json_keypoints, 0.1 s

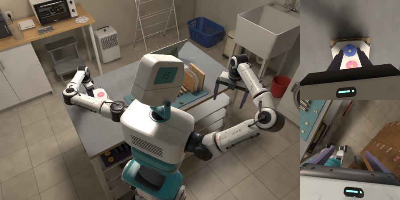R 360 -254 1239, 0 0 -100, 0 -100 0, 128. L 275 699 908, 0 0 -100, 43 90 0, 56. Base. Camera -565 -338 2132, 60 37 -72, 49 -87 -4
{"right": {"points": [359.6, -253.9, 1358.6, 359.8, -179.9, 1238.7, 359.6, -327.9, 1238.6]}, "left": {"points": [275.2, 699.0, 1027.9, 291.7, 733.0, 907.9, 259.2, 664.2, 908.0]}, "base": [0.0, 0.0, 0.000]}

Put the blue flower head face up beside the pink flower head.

{"left": {"points": [275.2, 699.0, 1027.9, 289.6, 728.6, 907.8, 261.3, 668.6, 908.0]}}
